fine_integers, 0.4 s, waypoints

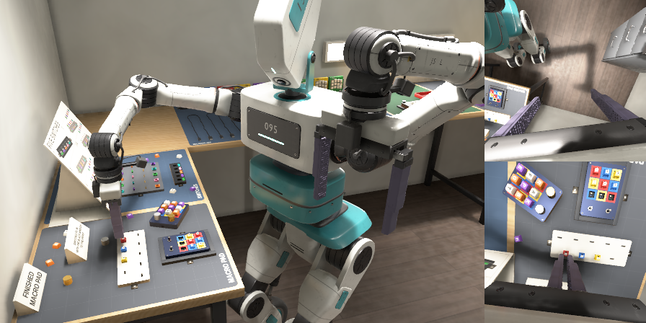R 530 -197 844, 0 0 -100, 42 91 0, 10. L 343 398 1126, 0 0 -100, 0 100 0, 128. Base. Camera 857 723 1492, -58 -69 -43, -76 65 -1
52973,-19666,84426,6767,30661,-23,955,34329,39826,112600,-2,-31415,-3,12800,0,0,0

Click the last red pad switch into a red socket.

53018,-19631,83124,6763,30664,-28,0,34344,39821,112594,-2,-31410,-9,12800,0,0,-11
